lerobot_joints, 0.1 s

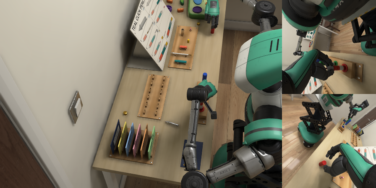R joints -61 87 80 57 117 -115 -124, 330 -629 66, 0 -1 -100, -10 100 -1, 28, tips 15 25 124, 24 68 125, 7 68 125, -10 40 66, -22 39 60. L joints 85 36 -61 130 98 -69 -51, 342 -60 118, 29 -30 -91, 67 74 -3, 8, tips 16 -32 125, 24 -54 125, 6 -57 125, -10 -43 56, -22 -42 51. Torso joints 129. Base. Camera 352 859 1298, 18 -60 -78, -98 -21 -6
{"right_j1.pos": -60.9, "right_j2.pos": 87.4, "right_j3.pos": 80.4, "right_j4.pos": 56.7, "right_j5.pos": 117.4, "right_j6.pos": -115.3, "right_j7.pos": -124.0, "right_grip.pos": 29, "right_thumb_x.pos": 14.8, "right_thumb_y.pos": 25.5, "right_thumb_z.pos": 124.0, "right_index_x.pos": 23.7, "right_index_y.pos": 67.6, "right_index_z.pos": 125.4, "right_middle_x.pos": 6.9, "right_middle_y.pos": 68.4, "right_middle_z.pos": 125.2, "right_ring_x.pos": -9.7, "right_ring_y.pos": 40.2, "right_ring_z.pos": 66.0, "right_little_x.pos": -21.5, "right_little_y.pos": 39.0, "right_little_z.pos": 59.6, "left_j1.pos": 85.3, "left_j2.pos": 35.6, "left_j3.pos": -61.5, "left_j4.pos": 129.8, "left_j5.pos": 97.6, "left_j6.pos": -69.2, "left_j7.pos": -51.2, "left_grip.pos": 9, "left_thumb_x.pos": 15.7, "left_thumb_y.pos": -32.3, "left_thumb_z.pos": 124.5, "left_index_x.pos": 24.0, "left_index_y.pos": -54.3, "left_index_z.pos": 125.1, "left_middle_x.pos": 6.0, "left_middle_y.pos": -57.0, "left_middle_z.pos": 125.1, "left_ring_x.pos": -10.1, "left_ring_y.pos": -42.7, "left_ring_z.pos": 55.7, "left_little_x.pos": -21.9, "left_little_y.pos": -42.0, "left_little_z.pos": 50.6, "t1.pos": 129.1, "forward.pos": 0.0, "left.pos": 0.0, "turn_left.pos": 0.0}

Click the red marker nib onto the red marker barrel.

{"right_j1.pos": -60.9, "right_j2.pos": 87.4, "right_j3.pos": 80.4, "right_j4.pos": 56.7, "right_j5.pos": 117.4, "right_j6.pos": -115.3, "right_j7.pos": -124.0, "right_grip.pos": 29, "right_thumb_x.pos": 14.9, "right_thumb_y.pos": 25.3, "right_thumb_z.pos": 123.9, "right_index_x.pos": 23.7, "right_index_y.pos": 68.3, "right_index_z.pos": 125.5, "right_middle_x.pos": 6.9, "right_middle_y.pos": 68.5, "right_middle_z.pos": 125.1, "right_ring_x.pos": -9.8, "right_ring_y.pos": 40.2, "right_ring_z.pos": 65.7, "right_little_x.pos": -21.1, "right_little_y.pos": 39.5, "right_little_z.pos": 59.2, "left_j1.pos": 85.2, "left_j2.pos": 36.2, "left_j3.pos": -61.3, "left_j4.pos": 131.1, "left_j5.pos": 96.4, "left_j6.pos": -68.5, "left_j7.pos": -51.2, "left_grip.pos": 0, "left_thumb_x.pos": 15.0, "left_thumb_y.pos": -43.6, "left_thumb_z.pos": 121.4, "left_index_x.pos": 23.1, "left_index_y.pos": -51.0, "left_index_z.pos": 124.0, "left_middle_x.pos": 5.7, "left_middle_y.pos": -49.5, "left_middle_z.pos": 121.5, "left_ring_x.pos": -10.5, "left_ring_y.pos": -42.2, "left_ring_z.pos": 56.3, "left_little_x.pos": -21.5, "left_little_y.pos": -42.0, "left_little_z.pos": 50.5, "t1.pos": 129.1, "forward.pos": 0.0, "left.pos": 0.0, "turn_left.pos": 0.0}
